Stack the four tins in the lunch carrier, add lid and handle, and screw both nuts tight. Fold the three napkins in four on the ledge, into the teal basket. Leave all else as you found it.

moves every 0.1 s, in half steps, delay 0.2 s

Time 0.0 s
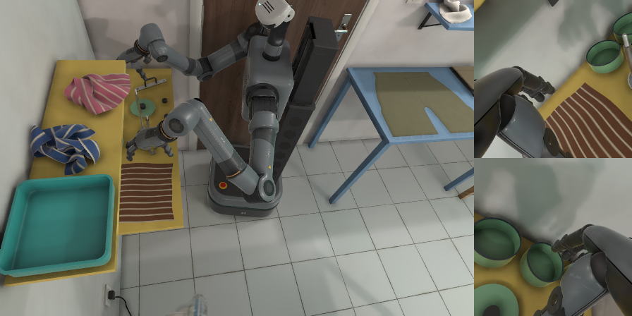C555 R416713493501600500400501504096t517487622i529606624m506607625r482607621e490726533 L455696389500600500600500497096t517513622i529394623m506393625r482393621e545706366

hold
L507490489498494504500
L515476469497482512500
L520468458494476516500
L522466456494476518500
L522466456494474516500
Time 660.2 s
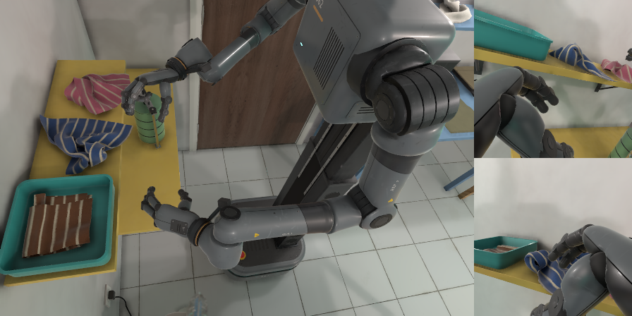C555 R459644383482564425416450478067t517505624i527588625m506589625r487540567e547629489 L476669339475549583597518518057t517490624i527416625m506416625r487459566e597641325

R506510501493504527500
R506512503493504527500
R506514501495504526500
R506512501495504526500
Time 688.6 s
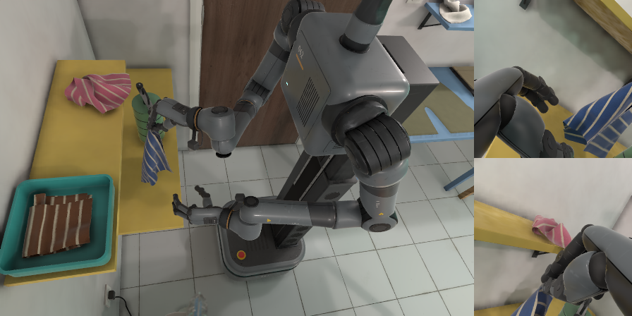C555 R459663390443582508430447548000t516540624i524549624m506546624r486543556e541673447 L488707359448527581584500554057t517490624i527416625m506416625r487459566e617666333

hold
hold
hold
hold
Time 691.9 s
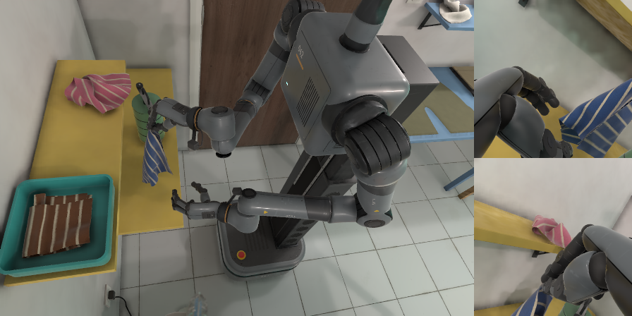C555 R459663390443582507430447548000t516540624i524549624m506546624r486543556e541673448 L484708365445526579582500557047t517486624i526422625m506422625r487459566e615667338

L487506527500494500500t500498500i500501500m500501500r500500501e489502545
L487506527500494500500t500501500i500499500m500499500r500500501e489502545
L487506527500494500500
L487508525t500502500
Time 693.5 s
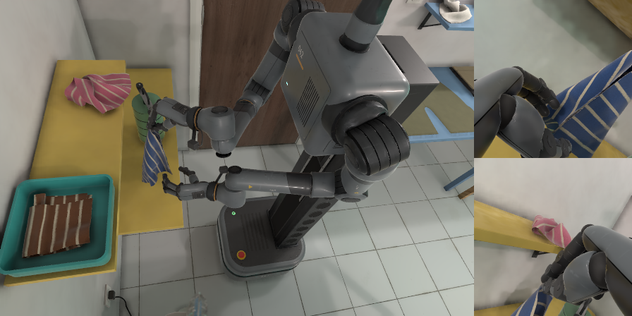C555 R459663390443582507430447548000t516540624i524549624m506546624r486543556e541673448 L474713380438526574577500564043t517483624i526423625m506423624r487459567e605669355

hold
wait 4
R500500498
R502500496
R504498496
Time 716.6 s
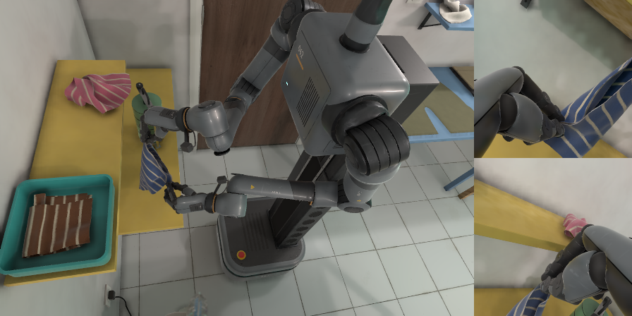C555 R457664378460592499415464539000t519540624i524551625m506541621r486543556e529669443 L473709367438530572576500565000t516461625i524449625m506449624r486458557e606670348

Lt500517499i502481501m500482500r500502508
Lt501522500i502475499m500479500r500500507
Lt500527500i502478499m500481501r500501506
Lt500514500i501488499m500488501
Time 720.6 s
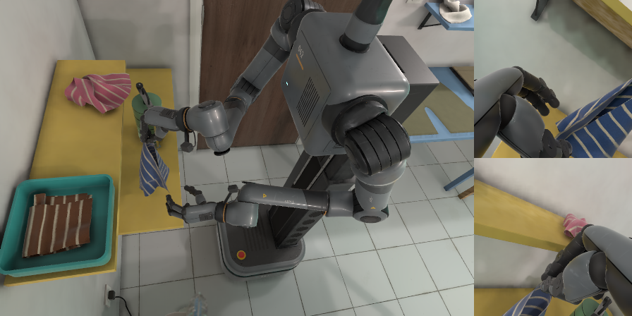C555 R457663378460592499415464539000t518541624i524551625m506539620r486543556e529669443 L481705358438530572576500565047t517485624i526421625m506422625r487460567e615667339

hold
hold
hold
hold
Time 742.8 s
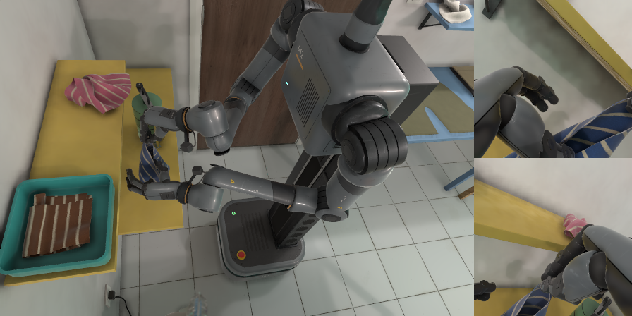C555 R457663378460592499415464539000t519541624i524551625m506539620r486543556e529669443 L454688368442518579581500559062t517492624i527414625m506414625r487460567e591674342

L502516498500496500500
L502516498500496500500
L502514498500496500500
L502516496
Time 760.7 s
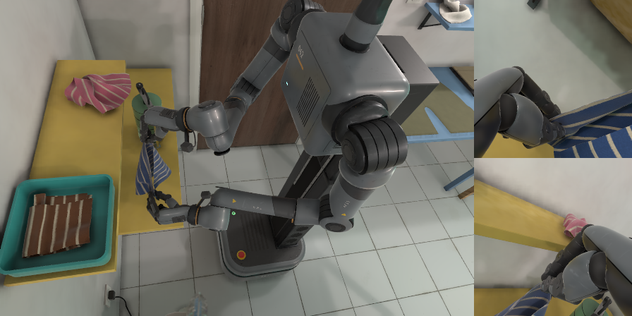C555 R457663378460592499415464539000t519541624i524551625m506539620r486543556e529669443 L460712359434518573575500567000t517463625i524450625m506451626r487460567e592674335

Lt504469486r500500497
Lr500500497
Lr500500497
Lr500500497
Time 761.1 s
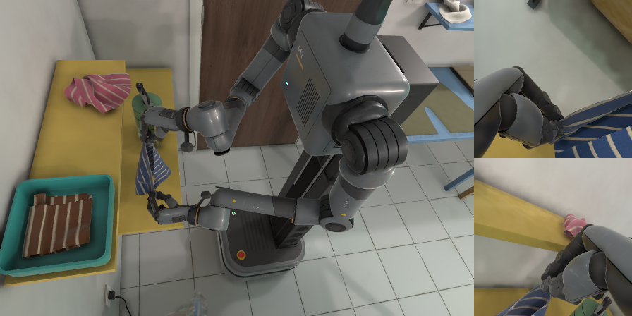C555 R457663378460592499415464539000t519541624i524551625m506539620r486543556e529669443 L460712359434518573575500567000t517461624i524450625m506454624r487460562e592674335

hold
Lr500499497
hold
hold
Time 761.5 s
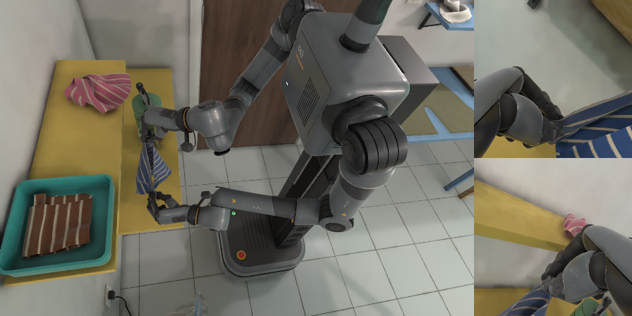C555 R457663378460592499415464539000t519541624i524551625m506539620r486543556e529669443 L460712359434518573575500567000t517461624i524450625m506454624r487459558e592674335

Lr500499499
hold
Lr500498499
hold
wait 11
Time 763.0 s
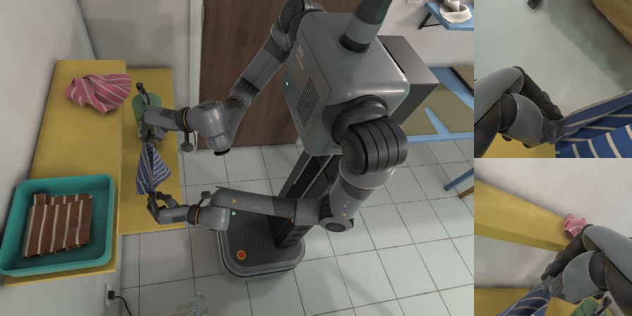C555 R457663378460592499415464539000t519541624i524551625m506539620r486543556e529669443 L460712359434518573575500567000t517461624i524450625m506454624r486457556e592674335

hold
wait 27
R505500509500496498500 L508492499492502497500
R510500517500492498500 L514484497482504494500
R514500523500490498500 L516480498480506494500
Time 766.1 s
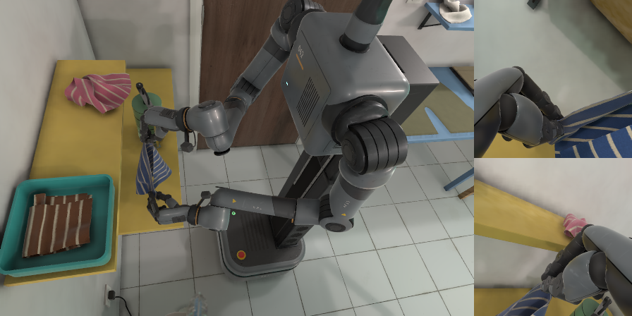C555 R458663378460592499415464538000t519541624i524551625m506539620r486543556e530669443 L460712359435518573575500566000t517461624i524450625m506454624r486457556e593674335

R514500523500490498500 L516480498480506496500
R512500523500490498500 L517480496480506496500m500513492
R512504521500490498500 L517480496480506494500
R512504521500490498500 L517478496480506494500
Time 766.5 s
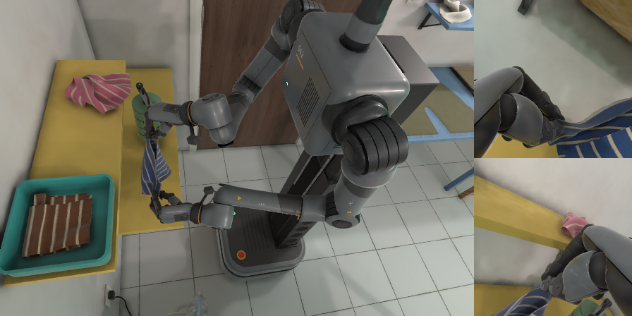C555 R460664383462592497412465532000t519541624i524551625m506539620r486543556e533670450 L464708358439532572577507563000t517460624i524450625m506454624r486457556e599673338

R512504521500492498500e509500535 L517480496480506494500
R512504521500492498500e509500535 L516478498480506494500
R512506521500490496500 L516478498480506496500
R512508521500490496500 L516478500480506496500
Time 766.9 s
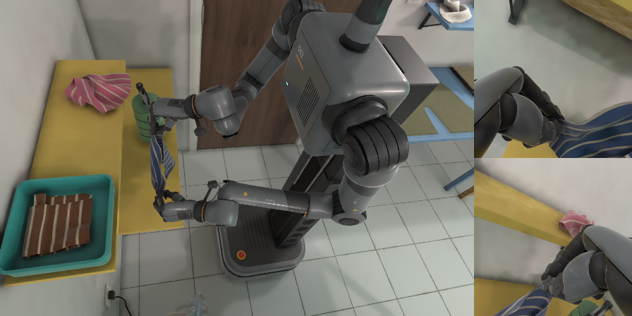C555 R463664387464593494409466525000t518541624i524551625m506539620r486543556e535670457 L468704357443545569580512558000t516460624i524450625m506454624r486457556e603672340

R512508521500490498500 L516478498480506494500
R512508521500490498500 L514476497480506494500e513496495
R512510521500490498500 L516476500480506494500e512496485
R512510521500490498500 L516478500480506494500e510496477
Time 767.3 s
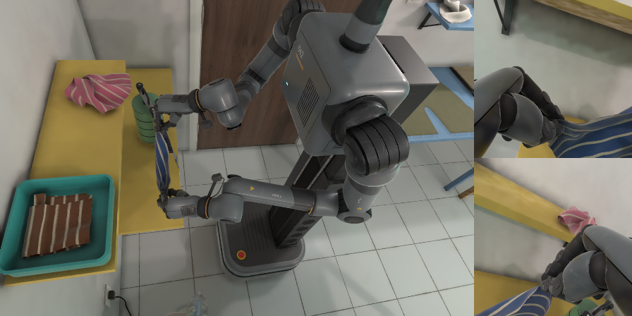C555 R465666391466594492407468519000t518541624i524551625m506539620r486543556e538670463 L471701356448555565583516553000t516460624i524450625m506454624r486457556e605671340

R512512519500490498500 L516478500480506496500e509496469
R512512519500490498500 L514478499480506496500e506496464
R512514519500490498500 L514478501479506494500e505496472
R512514517500490498500 L514478501480506494500e504496482
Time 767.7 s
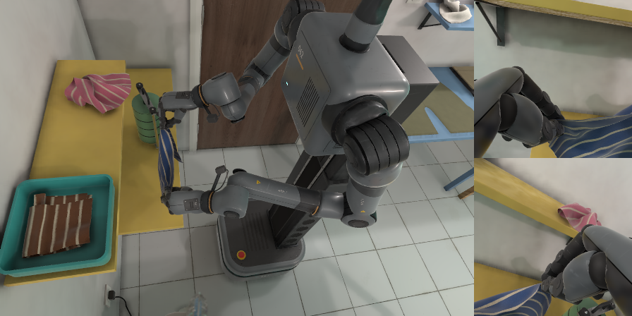C555 R468668396468594489406469512000t518541624i524551625m506539620r486543556e543670470 L475696356453567558586520547000t516460624i524450625m506454624r486457556e607670336

R512514517500490498500 L516478504480506494500e503496486
R512514517500490498500 L516480506480506494500e501498488
R512516517502490498500 L516480504480506494500e499500490
R512516517500490498500m500496497 L516480504480506494500e497500490
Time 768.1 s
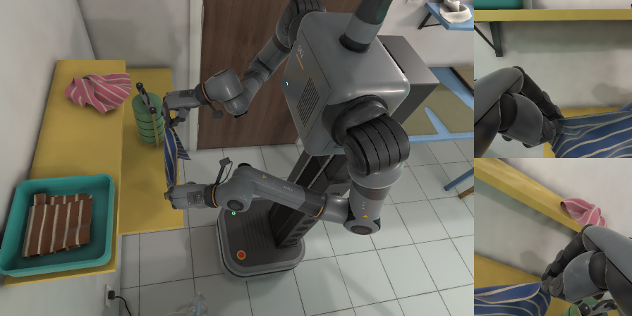C555 R471671400470595487404471504000t518541624i524551625m506539620r486543556e549667480 L478691356459578548589523540000t516460624i524450625m506454624r486457556e608669331

R513516515500490496500 L514480505479506494500e495500489
R513516513500490496500 L514480505478506496500e495500491
R513516513500490498500 L513482507480506496500e497502506
R513516513500490498500 L515484508480506494500
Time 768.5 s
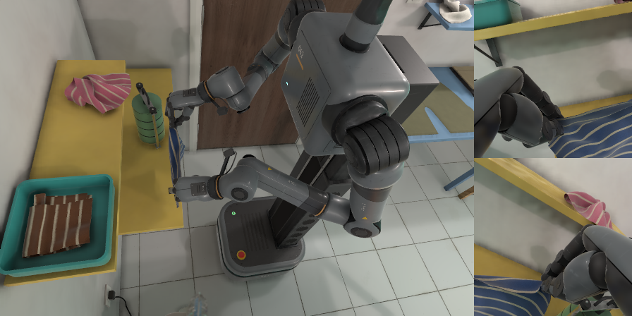C555 R473675403473595486404473497000t518541624i524551625m506539620r486543556e553664486 L482687356464586537591525532000t516460624i524450625m506454624r486457556e608669329

R513516513500490498500 L515482510480504494500
R513516513500490498500 L513484507480504494500
R513514511500490498500 L513484509480506494500
R513514509500490498500 L515486510480506494500
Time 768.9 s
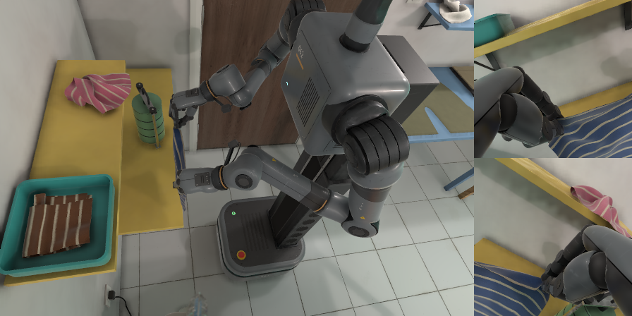C555 R476678406476596484404474489000t518541624i524551625m506539619r486543556e557660492 L485684358468592525593525525000t516460624i524450625m506454624r486457556e607670330

R513514509500490498500 L513488509480506494500
R509510507 L508492505
R504504502 L504496502496502498500
hold
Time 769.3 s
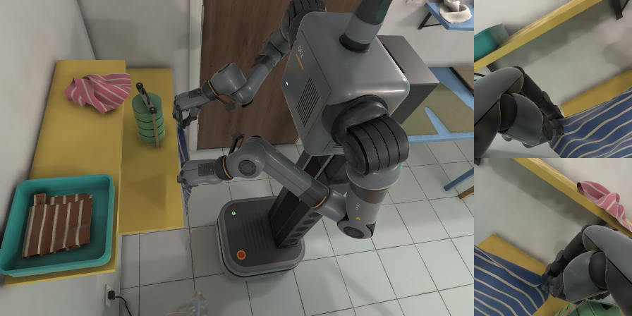C555 R479681408478596482405475482000t518541624i524551625m506539619r486543556e560657497 L488681359473595513595525518000t516460624i524450625m506454624r486457556e604671329

hold
hold
hold
L500500500
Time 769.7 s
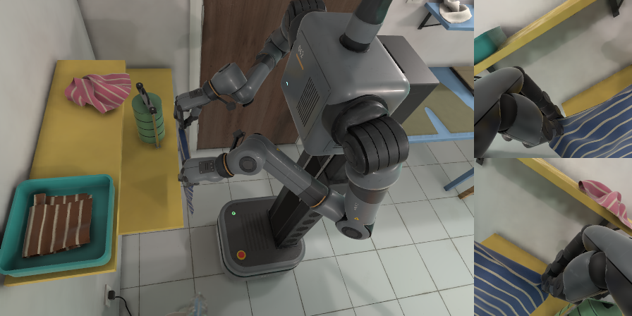C555 R479682408479596482405475482000t518541624i524551625m506539619r486543556e560657497 L488681359474596513595524518000t516460624i524450625m506454624r486457556e604671329

hold
hold
hold
hold
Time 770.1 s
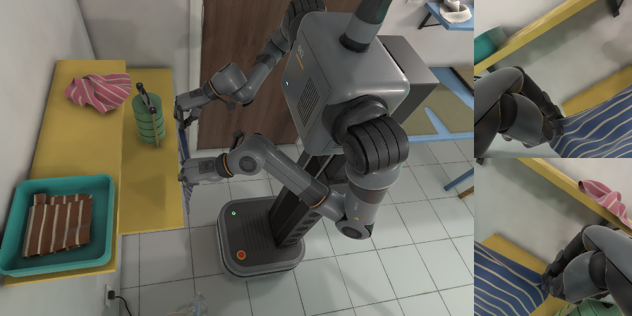C555 R479682408479596482405475482000t518541624i524551625m506539619r486543556e560657497 L488681359474596513595524518000t516460624i524450625m506454624r486457556e604671329

hold
hold
hold
hold
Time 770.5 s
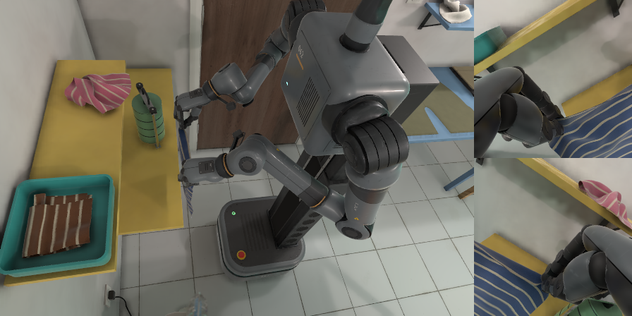C555 R479682408479596482405475482000t518541624i524551625m506539619r486543556e560657497 L488681359474596513595524518000t516460624i524450625m506454624r486457556e604671329

hold
hold
hold
R508500503 L508500501
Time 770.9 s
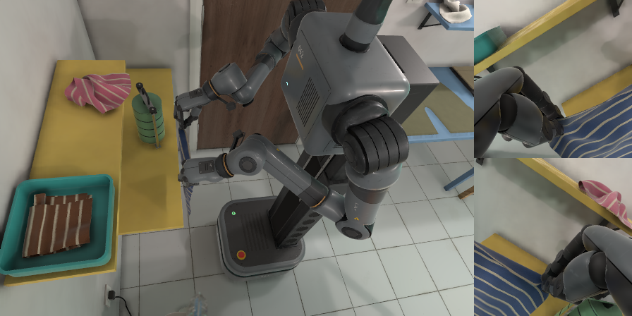C555 R479682408479596482405475482000t518541624i524551625m506539619r486543556e560657497 L488681359474596513595524518000t516460624i524450625m506454624r486457556e604671329

R516500506 L516500500
R520500506 L520500500
R518500506 L518498500
R510500503 L510498499
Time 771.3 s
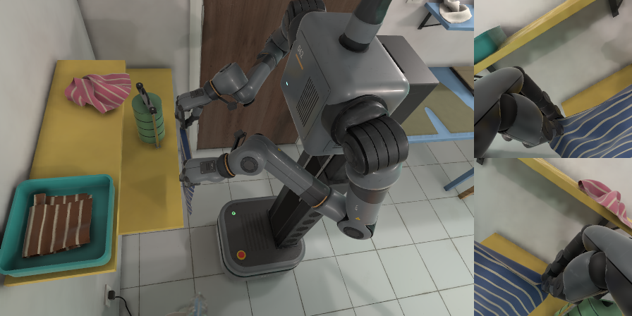C555 R481682409479596482405476483000t518541624i524551625m506539619r486543556e563656498 L490681359474596513596524518000t516460624i524450625m506454624r486457556e607670329

hold
L498502500
hold
hold
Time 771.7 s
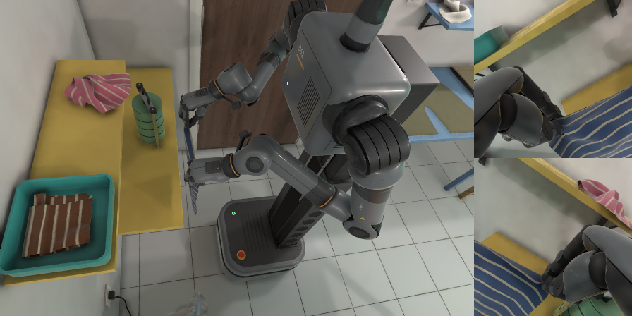C555 R483682410478596482405475482000t518541624i524551625m506539619r486543556e564655498 L492681359474596513595524518000t516460624i524450625m506454624r486457556e608669329

L502498500
R502500500
R502500500
hold
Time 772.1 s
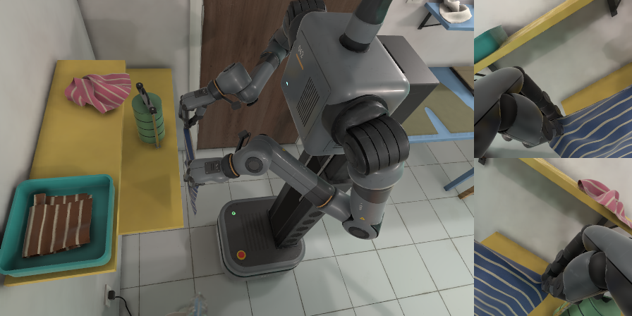C555 R483682410478596482405475482000t518541624i524551625m506539619r486543556e564655498 L492681359474596513595524518000t516460624i524450625m506454624r486457556e608669329

hold
hold
hold
R500502502 L500504500
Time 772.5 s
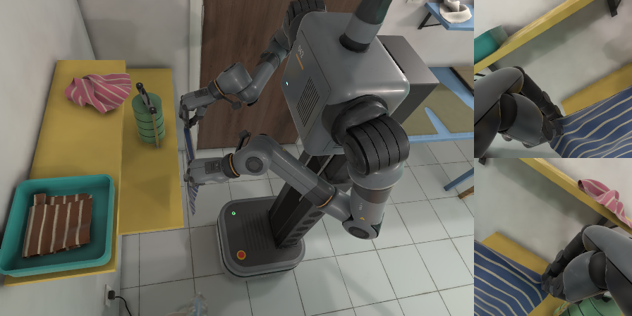C555 R483682410479596482405475482000t518541624i524551625m506539619r486543556e564655498 L492681359474596513595524518000t516460624i524450625m506454624r486457556e608669329

R500512502e496510504 L500514500e498514498
R500526500e496526504 L500526500e498530498
R500540500e498540502 L500538500e500540500
R500548500e502542500 L500548498e502542500
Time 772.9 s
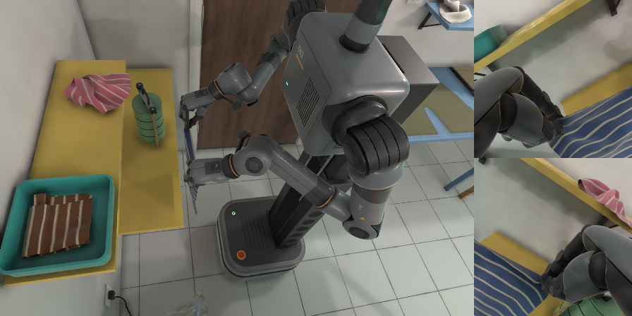C555 R483684410478596482405475482000t518541624i524551625m506539619r486543556e564658499 L492683359474596513595524518000t516460624i524450625m506454624r486457556e608672329

R500554500e504544498 L500556498e504542498
R500550500e502544498 L500548500e502542498
R500542500e500542500 L500540500e500542500
R500540500e500542500 L500540500e500542500
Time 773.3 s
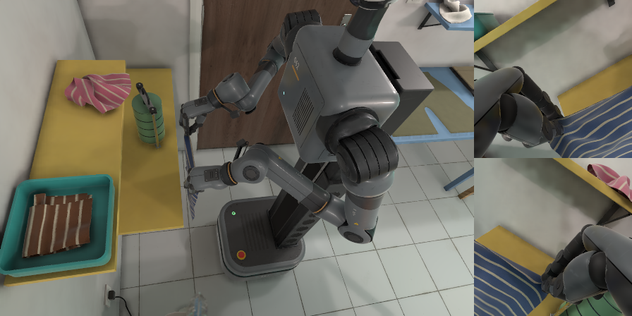C555 R483693410479596482405475482000t518541624i524551625m506539619r486543556e564665498 L492692359474596513595524518000t516460624i524450625m506454624r486457556e609679329

R500540500e500540500 L500540500e500542500
R500542500e500542500 L500542500e500542500
R500540500e500542500 L500540500e500542500
R500538500e500540500 L500538498e500542500
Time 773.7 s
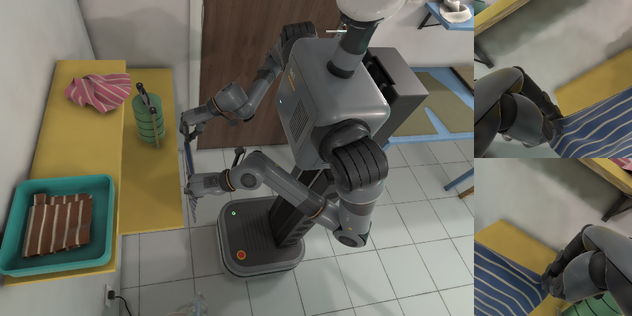C555 R483703410478596482405475482000t518541624i524551625m506539619r486543556e564676498 L492703359474596513595524518000t516460624i524450625m506454624r486457556e609690329

R500538500e500540502 L500538498e500542498
R500542500e500540502 L502542500e500542498
R500542500e500540500 L500542500e500542500
R500538502e500542500 L500538500e498542500
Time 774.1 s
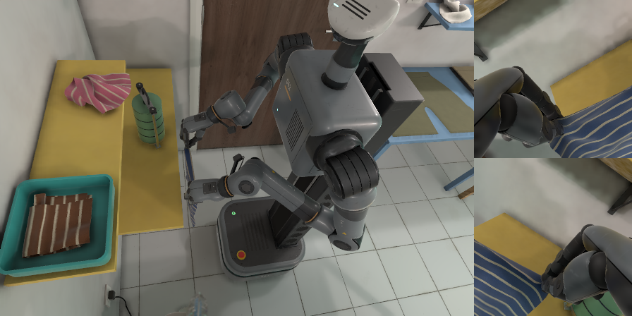C555 R483711410478596482405475482000t518541624i524551625m506539619r486543556e564683498 L492710359474596513595524518000t516460624i524450625m506454624r486457556e609697329

R500526502e496540502 L500526500e494542499
R500514500e496524502 L500514500e496526500
hold
hold
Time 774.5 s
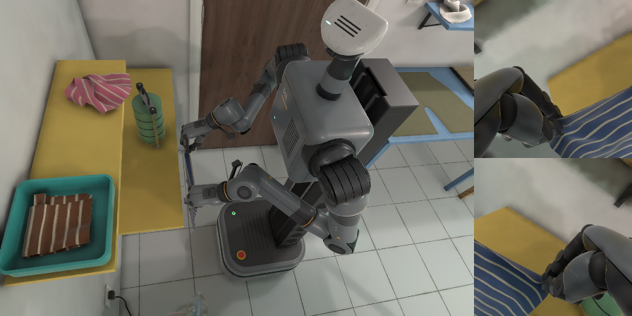C555 R483719410479596482405475483000t518541624i524551625m506539619r486543556e563693499 L492718359474596513595524518000t516460624i524450625m506454624r486457556e608707329

hold
hold
hold
hold
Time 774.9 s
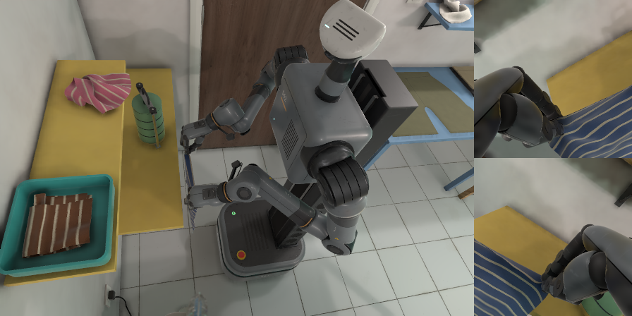C555 R483719410479596482405475482000t518541624i524551625m506539619r486543556e564692498 L492718359474596513595524518000t516460624i524450625m506454624r486457556e608707329

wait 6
R486502499 L486502497
R472506495 L472504495
R464508494 L466506495
R464506494 L466508495
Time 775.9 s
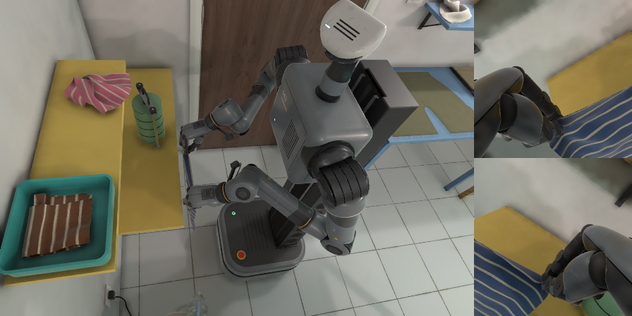C555 R480720409479596482405475482000t518541624i524551625m506539619r486543556e561693497 L490719359474596513595524518000t516460624i524450625m506454624r486457556e605708329

R466506495 L469508493
R468506495 L469506493
R468506495 L466506495
R466506495 L466508495
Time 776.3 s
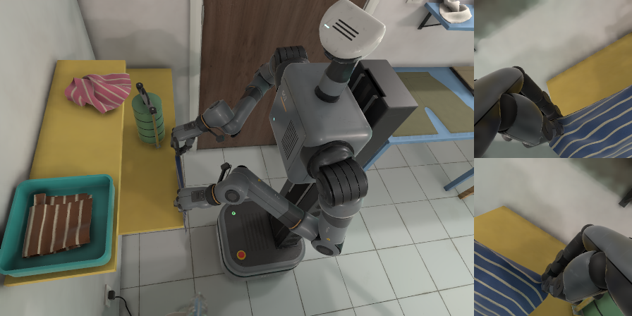C555 R474721408479596482405476482000t518541624i524551625m506539619r486543556e557695496 L483720358474596513596524518000t516460624i524450625m506454624r486457556e600709329

R468508497 L468508495
R470512497 L471510493
R470512495500500498500e475502493 L473512493
R470512495e473500493 L472512495500500498500
